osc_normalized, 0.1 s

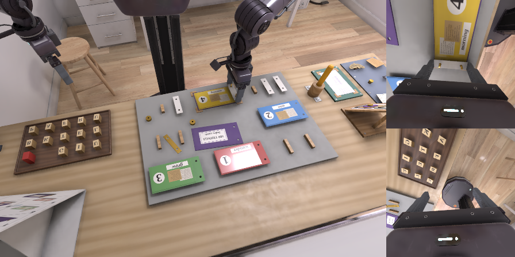R 349 -284 184, 0 0 -100, -76 -65 0, 110. L 327 280 39, 0 0 -100, -98 -22 0, 81. Base. Camera 871 122 629, -54 0 -84, 3 100 -2

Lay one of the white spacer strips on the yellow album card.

[0.000, 0.000, 0.000, 0.000, 0.000, 0.000, -1.00, -0.001, 0.003, -0.014, 0.000, 0.000, 0.000, -0.75, 0.000, 0.000, 0.000]
